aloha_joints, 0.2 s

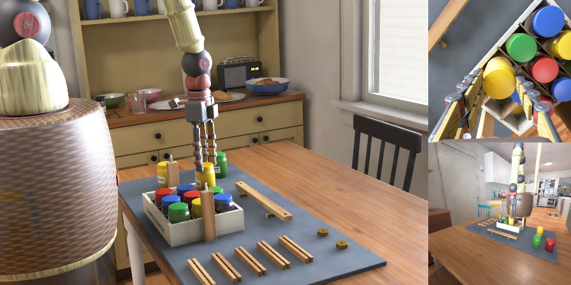R joints -21 17 52 95 0 15 56, 442 161 168, 0 0 -100, -56 -83 0, 48. Torso joints 405. Camera 224 -1235 608, 17 95 -26, 98 -20 -7
[-0.372, 0.295, 0.915, 1.664, -0.003, 0.265, 0.969, 0.37, 0.405]

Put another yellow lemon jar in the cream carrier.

[-0.371, 0.316, 0.923, 1.652, -0.003, 0.248, 0.968, 0.34, 0.405]
